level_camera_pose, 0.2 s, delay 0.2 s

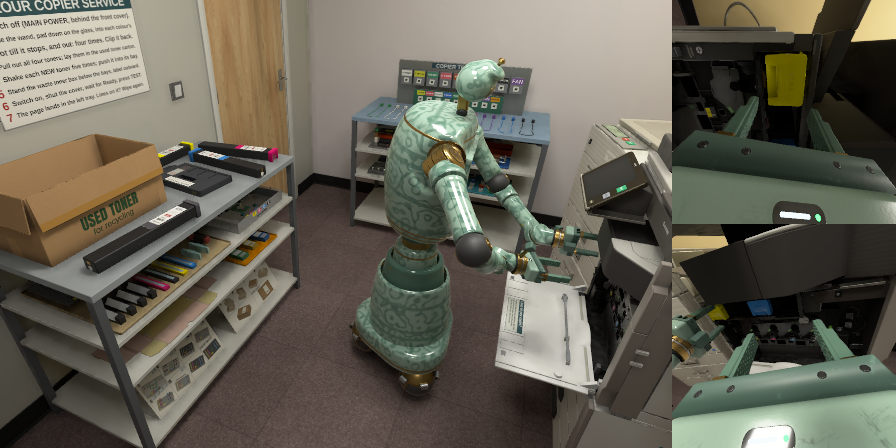R 724 811 1083, 99 13 -11, -11 -1 -99, 78. L 972 854 1293, 92 0 -40, -9 -98 -20, 68. Base. Camera 1629, 0 50 86, 100 0 0
R681703521599513489489499401078 L743714573592500460491402480068 B500500500

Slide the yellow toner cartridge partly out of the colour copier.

L743715573592500460486406469068
